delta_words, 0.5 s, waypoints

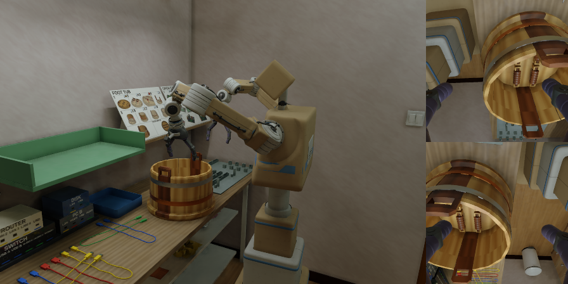R 34 384 1637, -13 96 -26, 89 0 -45, 101, tips 0 -59 146, 0 58 147. L -127 384 1312, 13 95 27, -89 0 45, 101, tips 0 59 146, 0 -58 147. Base. Camera 716, 1 24 97, 100 -2 0

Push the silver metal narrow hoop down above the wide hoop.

done
